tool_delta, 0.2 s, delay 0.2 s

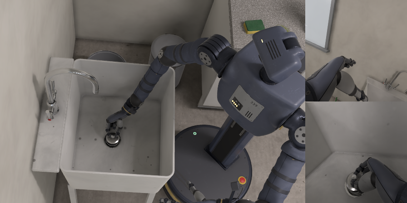R 25 1991 824, -2 71 -71, -100 0 3, 5, tips 16 34 124, 17 62 125, 6 45 62, -10 43 56, -22 41 51. L 228 1330 360, -61 49 62, 78 21 59, 96, tips 15 12 123, 21 -106 124, 4 -106 125, -13 -107 122, -28 -104 102. Camera 2037, 10 88 46, 99 -11 0

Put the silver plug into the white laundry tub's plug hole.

R494500507500500500495t503521492i502479492m500500500r500500500l500500500 L500500500
